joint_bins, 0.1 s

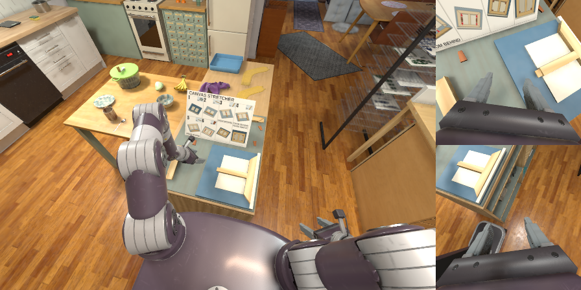R joints 70 22 43 129 101 35 -26, 235 -300 214, 50 28 -82, 50 -86 1, 66. L joints 23 55 31 89 116 35 7, 492 242 110, 49 -36 -79, -59 -81 0, 66. Torso joints 882. Base. Camera 13 17 928, 57 14 -81, 23 -97 0

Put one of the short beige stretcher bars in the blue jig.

128 128 128 128 128 128 128 180 133 128 130 126 138 126 129 179 128 128 128 128
